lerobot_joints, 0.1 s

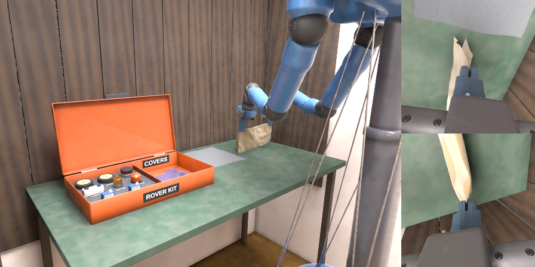R joints 9 22 89 4 -95 -101, 613 -288 138, 27 2 -96, 96 5 27, 2. L joints -29 29 76 -9 -93 121, 598 -38 137, 27 2 -96, 96 5 27, 2. Torso joints 735. Base. Camera -490 1079 492, 77 -59 -24, -61 -79 1
{"right_j1.pos": 9.2, "right_j2.pos": 21.6, "right_j3.pos": 89.1, "right_j4.pos": 3.6, "right_j5.pos": -95.1, "right_j6.pos": -101.4, "right_grip.pos": 3, "left_j1.pos": -29.4, "left_j2.pos": 29.4, "left_j3.pos": 76.4, "left_j4.pos": -8.7, "left_j5.pos": -92.7, "left_j6.pos": 121.3, "left_grip.pos": 2, "t1.pos": 734.9, "forward.pos": 0.0, "left.pos": 0.0, "turn_left.pos": 0.0}

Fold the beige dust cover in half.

{"right_j1.pos": 9.2, "right_j2.pos": 21.6, "right_j3.pos": 89.1, "right_j4.pos": 3.6, "right_j5.pos": -95.1, "right_j6.pos": -101.4, "right_grip.pos": 6, "left_j1.pos": -29.4, "left_j2.pos": 29.4, "left_j3.pos": 76.4, "left_j4.pos": -8.7, "left_j5.pos": -92.6, "left_j6.pos": 121.3, "left_grip.pos": 0, "t1.pos": 734.9, "forward.pos": 0.0, "left.pos": 0.0, "turn_left.pos": 0.0}
